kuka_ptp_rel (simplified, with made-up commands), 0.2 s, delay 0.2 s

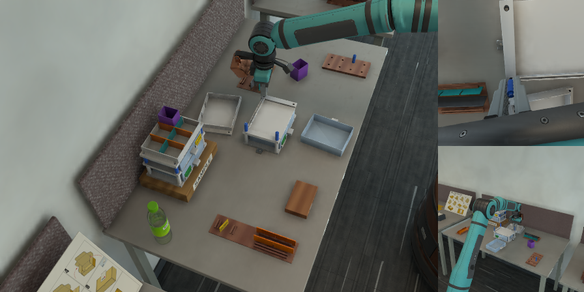R joints -28 31 80 0 68 -3, 837 409 733, 0 0 -100, -51 86 0, 10. Camera 94 1246 1860, 48 -39 -78, -70 -71 -8

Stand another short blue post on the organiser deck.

PTP_REL {A1 -0.05, A2 0.38, A3 0.46, A4 0.00, A5 -0.79, A6 0.05}
GRIP(0.2)
